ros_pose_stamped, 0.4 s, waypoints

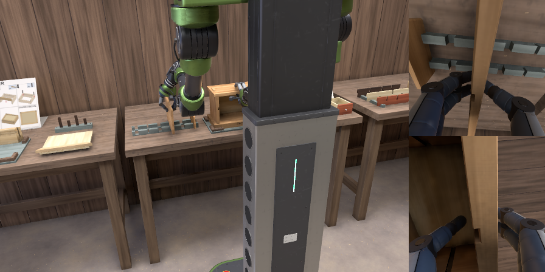R 660 -97 991, 100 0 7, -7 0 100, 31, tips 0 -25 145, 12 24 147, -12 24 147. L 720 272 913, 26 0 -97, 0 100 0, 5, tips 0 10 145, 12 -11 147, -12 -12 146. Base. Camera -927 416 1489, 89 -18 -41, -22 -97 -5
right_pose: {position: {x: 0.6599, y: -0.0970, z: 0.9907}, orientation: {x: 0.481, y: 0.483, z: 0.518, w: 0.517}}
right_gripper: {position: 0.0313}
right_thumb: {thumb_x: 0.0000, thumb_y: -0.0245, thumb_z: 0.1454}
right_index: {index_x: 0.0115, index_y: 0.0237, index_z: 0.1468}
right_middle: {middle_x: -0.0115, middle_y: 0.0241, middle_z: 0.1470}
left_pose: {position: {x: 0.7197, y: 0.2724, z: 0.9131}, orientation: {x: -0.002, y: 0.992, z: -0.001, w: 0.129}}
left_gripper: {position: 0.0048}
left_thumb: {thumb_x: 0.0000, thumb_y: 0.0105, thumb_z: 0.1446}
left_index: {index_x: 0.0115, index_y: -0.0113, index_z: 0.1467}
left_middle: {middle_x: -0.0115, middle_y: -0.0115, middle_z: 0.1465}
base: {forward: 0.0000, left: 0.0000, turn_left: 0.000}

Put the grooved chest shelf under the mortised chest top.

right_pose: {position: {x: 0.5647, y: -0.1081, z: 1.0034}, orientation: {x: 0.459, y: 0.502, z: 0.534, w: 0.502}}
right_gripper: {position: 0.0327}
right_thumb: {thumb_x: 0.0000, thumb_y: -0.0255, thumb_z: 0.1454}
right_index: {index_x: 0.0115, index_y: 0.0247, index_z: 0.1468}
right_middle: {middle_x: -0.0115, middle_y: 0.0240, middle_z: 0.1471}
left_pose: {position: {x: 0.7583, y: 0.2519, z: 0.9915}, orientation: {x: 0.004, y: 0.979, z: -0.021, w: 0.202}}
left_gripper: {position: 0.0000}
left_thumb: {thumb_x: 0.0000, thumb_y: -0.0185, thumb_z: 0.1266}
left_index: {index_x: 0.0115, index_y: 0.0143, index_z: 0.1332}
left_middle: {middle_x: -0.0115, middle_y: 0.0116, middle_z: 0.1344}
base: {forward: 0.0000, left: 0.0001, turn_left: 0.000}
